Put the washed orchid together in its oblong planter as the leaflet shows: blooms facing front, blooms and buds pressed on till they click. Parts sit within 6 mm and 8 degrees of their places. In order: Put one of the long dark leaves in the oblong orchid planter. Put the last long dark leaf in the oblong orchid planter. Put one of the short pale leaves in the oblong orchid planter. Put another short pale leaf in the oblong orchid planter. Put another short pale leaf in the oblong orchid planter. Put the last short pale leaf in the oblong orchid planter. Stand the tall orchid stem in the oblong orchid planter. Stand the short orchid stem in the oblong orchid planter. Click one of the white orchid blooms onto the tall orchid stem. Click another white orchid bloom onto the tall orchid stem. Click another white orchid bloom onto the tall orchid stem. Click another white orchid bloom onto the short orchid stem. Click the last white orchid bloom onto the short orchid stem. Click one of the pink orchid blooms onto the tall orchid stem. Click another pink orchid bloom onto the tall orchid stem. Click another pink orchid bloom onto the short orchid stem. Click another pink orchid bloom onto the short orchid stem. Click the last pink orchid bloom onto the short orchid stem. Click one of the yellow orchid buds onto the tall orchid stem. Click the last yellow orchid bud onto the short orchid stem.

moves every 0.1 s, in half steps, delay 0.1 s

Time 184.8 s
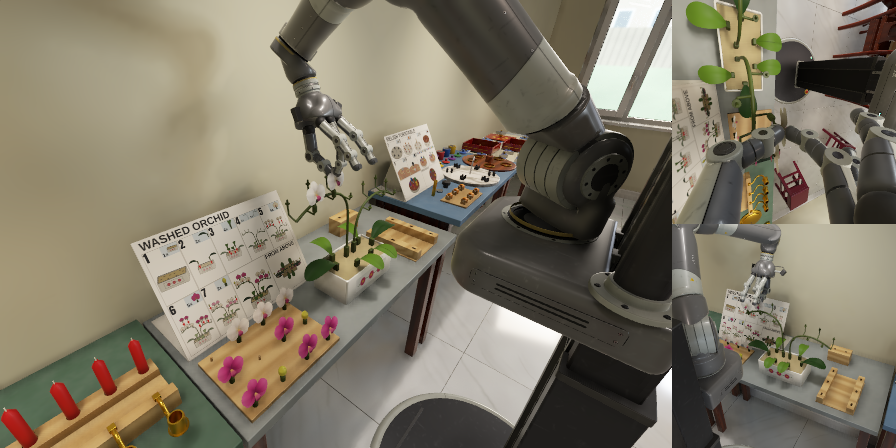C529 R498563433534590472569456443000t500489674i530595676m500510677r470596676e520472370

hold
R503506501t500513494m500473486r500499501
R503500501t500505498m500490496r500499500
R503498501t500499500m500501500r500500499
R500496500t500498500m500502500r500501500
R495484503t500497500m500502500r500501500
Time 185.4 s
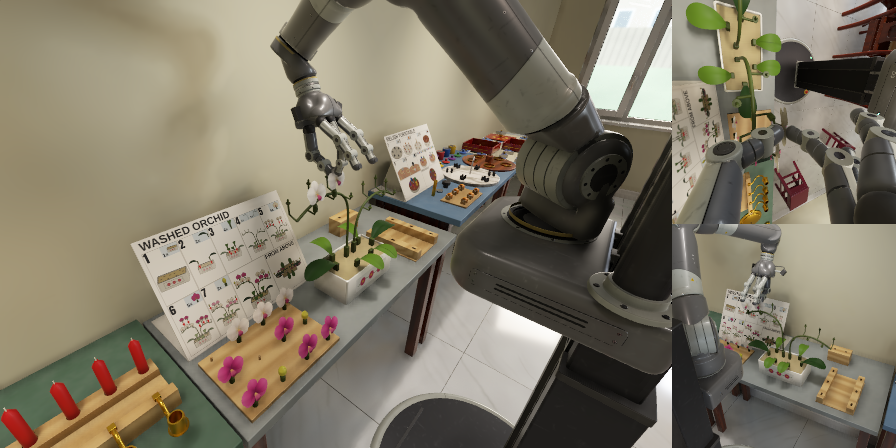C529 R498563434534590472569456443002t500487674i530595676m500512678r470595676e520472370

R488472507t500496500m500503500
R485468509t500490501i500514492m500509500r500514493
R479474504i500520489r500519489
R462488491500502500500t500493501i500520488r500518489
R441502477i500516489r500513490
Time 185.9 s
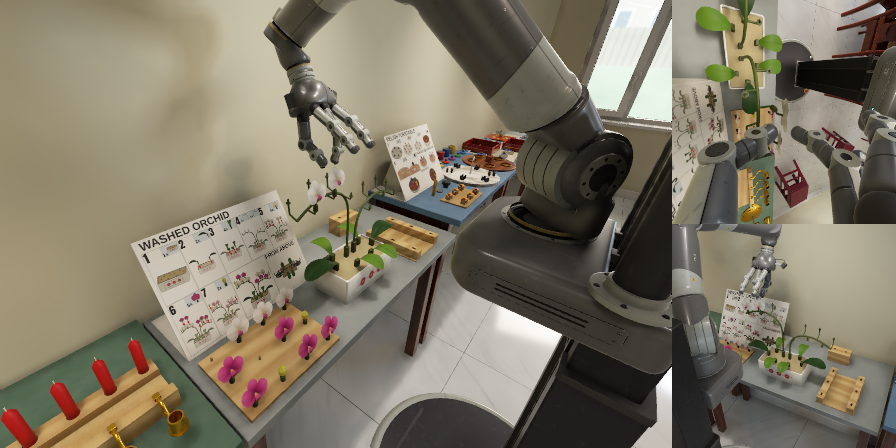C529 R494556435534590472569456442019t500478675i530610668m500521678r470610668e521471372

R419518463501502502500i500511492r500511491
R405534452t500499500i500507494
R408552449502502503500t500499500i500503497r500505496
R417570448i500503498
R429582445501502506500r500501499
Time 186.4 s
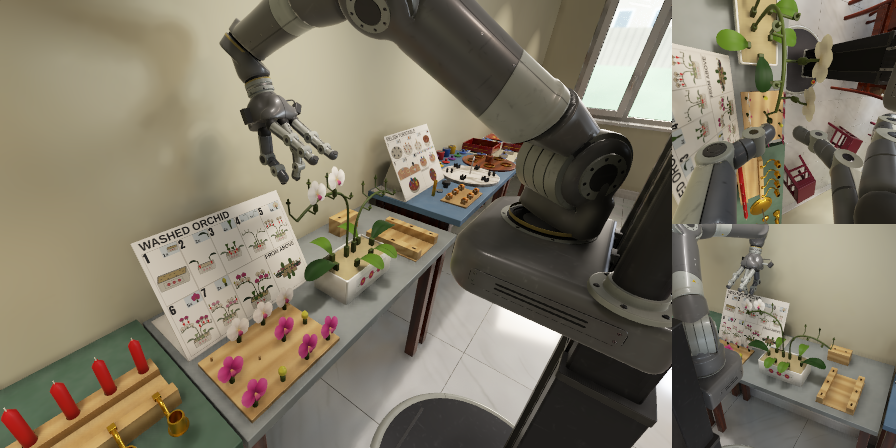C529 R470565423533591473569458441023t500476676i530621661m500522678r470624657e513481370

R437590447502500508500i500504497
R444594447504500507500
R449600451504500507500
R452602452
R456604452504500507500
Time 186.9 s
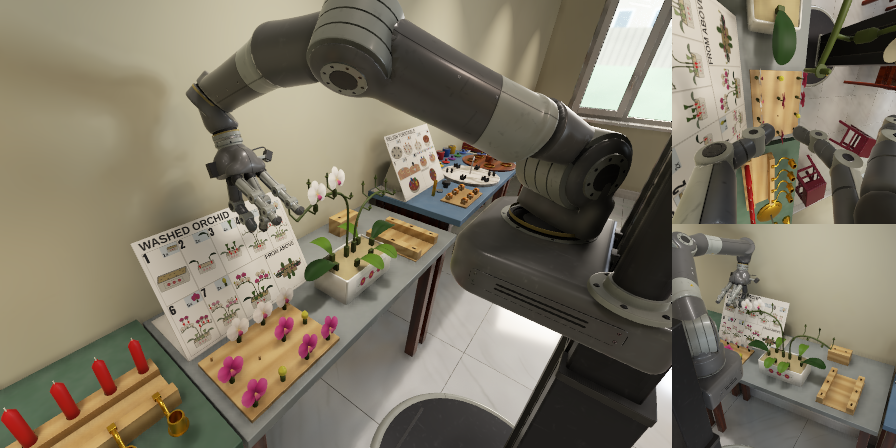C529 R454591408529592475570461440023t500476676i530624657m500522678r470624657e504498362

R459606452505498509500
R460606454502498508500
R465604458502500508500
R470600462504500507500
R479584466504500507500
